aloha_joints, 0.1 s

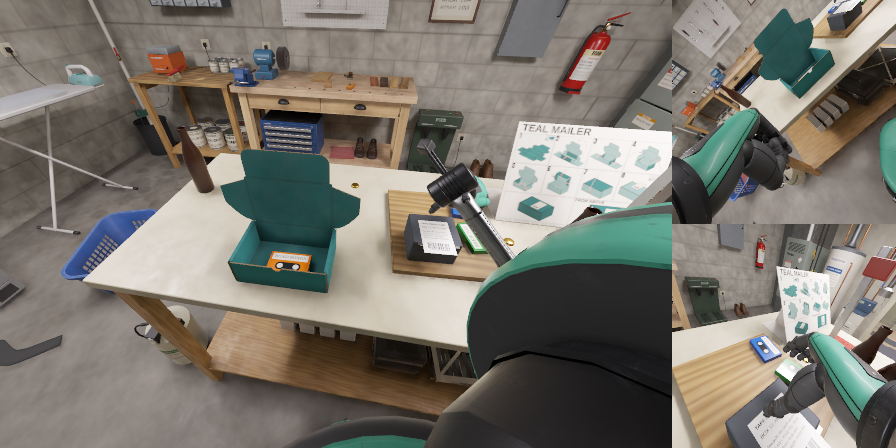R joints -12 34 23 126 -11 -97 91, 363 -544 1056, 40 -26 -88, -14 -97 21, 88, tips 15 -5 124, 21 98 125, 4 98 125, -13 99 122, -27 97 106. L joints -11 50 31 136 86 -87 -21, 330 268 1120, 6 -7 -100, -64 76 -9, 0, tips 21 -44 80, 17 -48 125, 6 -43 74, -10 -40 66, -23 -38 59. Torso joints 374. Base. Head -30 42. Camera 82 -42 1438, 63 -37 -68, -50 -87 1
[-0.191, 0.866, 0.532, 2.375, 1.496, -1.525, -0.369, 0.00, 0.021, -0.044, 0.080, 0.017, -0.048, 0.125, 0.006, -0.043, 0.074, -0.010, -0.040, 0.066, -0.023, -0.038, 0.059, -0.217, 0.598, 0.409, 2.198, -0.195, -1.693, 1.590, 0.91, 0.015, -0.005, 0.124, 0.021, 0.098, 0.125, 0.004, 0.098, 0.125, -0.013, 0.099, 0.122, -0.027, 0.097, 0.106, 0.374, 0.000, 0.000, 0.000, -0.525, 0.733]

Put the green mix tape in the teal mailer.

[-0.191, 0.867, 0.532, 2.375, 1.496, -1.525, -0.368, 0.00, 0.022, -0.044, 0.080, 0.018, -0.048, 0.124, 0.006, -0.044, 0.075, -0.010, -0.040, 0.066, -0.023, -0.038, 0.059, -0.172, 0.607, 0.480, 2.079, -0.154, -1.727, 1.576, 0.91, 0.015, -0.005, 0.124, 0.021, 0.097, 0.125, 0.004, 0.098, 0.125, -0.013, 0.099, 0.122, -0.028, 0.099, 0.106, 0.375, 0.000, 0.000, 0.000, -0.524, 0.733]
